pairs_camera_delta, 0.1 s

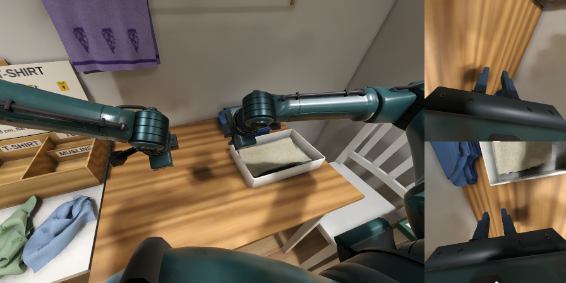R 59 -13 536, -17 25 95, 26 95 -20, 26. L -145 32 483, -17 24 96, -25 -95 19, 27. Base. Head -18 42. Camera 1297, 0 -74 -67

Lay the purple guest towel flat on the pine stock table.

R: position x=+0 y=+0 z=+0 | L: position x=+0 y=+0 z=+0 | base forward=+0 left=+8 turn_left=+0.0
